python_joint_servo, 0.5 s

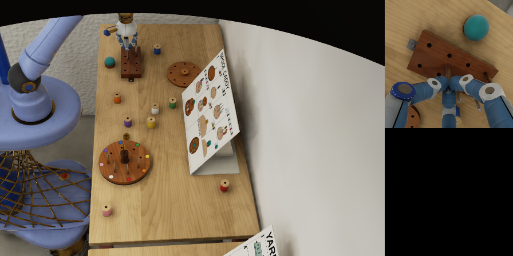R joints -24 38 31 95 -23 53 -26, 404 359 122, 0 1 -100, 1 100 1, 3, tips 0 -10 146, 8 4 146, -9 6 146. Torso joints 533. Base. Camera 483 -1202 1512, 10 62 -78, 100 -6 7
arm.servo_j([-0.418, 0.668, 0.539, 1.652, -0.400, 0.926, -0.461])
arm.gripper.move(0.003)
arm.move_thumb(0.000, -0.010, 0.146)
arm.move_index(0.008, 0.004, 0.146)
arm.move_middle(-0.009, 0.006, 0.146)
torso.move(0.533)
base.move(0.000, 0.000, 0.000)

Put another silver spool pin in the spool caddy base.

arm.servo_j([-0.165, 0.541, 0.502, 1.840, -0.329, 0.844, -0.554])
arm.gripper.move(0.000)
arm.move_thumb(0.000, -0.003, 0.142)
arm.move_index(-0.002, -0.002, 0.140)
arm.move_middle(0.001, -0.001, 0.140)
